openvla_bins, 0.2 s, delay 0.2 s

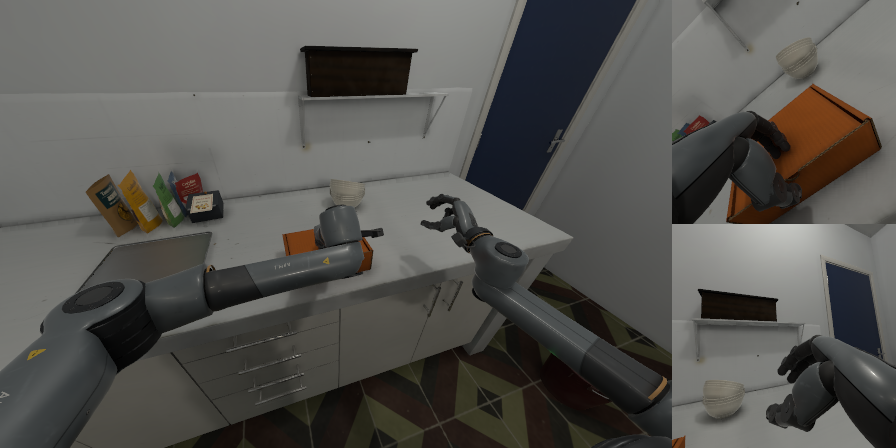R 262 -29 628, -50 -3 86, 42 -88 21, 42, tips 17 17 124, 26 76 124, 6 76 124, -13 40 67. L -13 84 636, -4 77 64, 28 62 -73, 45, tips 16 -15 123, 26 -76 124, 6 -77 125, -13 -40 63. Base. Head -17 34. Camera 517, 0 -83 -56

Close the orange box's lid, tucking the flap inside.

128 128 128 128 128 128 112 128 128 128 128 128 128 128 128 128 128 128 128 127 119 122 128 128 128 118 128 128 128 128 128 128 128 128 128 128 128 128 128 128 128 128 128
